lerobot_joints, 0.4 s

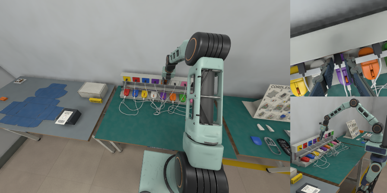R joints -2 46 6 83 -10 34 12, 689 60 182, 30 1 -95, 0 -100 -1, 26. Torso joints 437. Base. Camera -3 146 770, 64 9 -76, 14 -99 0
{"j1.pos": -1.6, "j2.pos": 45.8, "j3.pos": 6.3, "j4.pos": 82.7, "j5.pos": -9.8, "j6.pos": 34.4, "j7.pos": 12.4, "grip.pos": 19, "t1.pos": 437.2, "forward.pos": 0.0, "left.pos": 0.0, "turn_left.pos": 0.0}

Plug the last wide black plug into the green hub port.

{"j1.pos": -2.1, "j2.pos": 38.9, "j3.pos": 4.0, "j4.pos": 90.1, "j5.pos": -9.1, "j6.pos": 33.8, "j7.pos": 16.7, "grip.pos": 19, "t1.pos": 437.2, "forward.pos": 0.0, "left.pos": 0.0, "turn_left.pos": 0.0}
